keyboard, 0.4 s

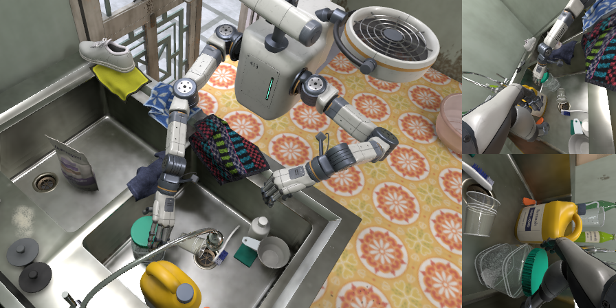R -120 1078 481, -57 78 -25, 40 1 -91, 96, tips 15 -18 120, 22 112 120, 4 113 122, -12 113 118, -28 109 99. L 239 890 521, -11 98 -14, 99 12 3, 34, tips 15 -22 125, 21 -71 125, 4 -71 125, -12 -72 122, -27 -74 110. Camera 1232, 10 80 59, 99 -12 0

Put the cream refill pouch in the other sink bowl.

R> d4 r9 w1 x1 thumb 1 11 5 index 0 -10 5 middle 0 -12 4 ring 0 -14 3 little 1 -15 9
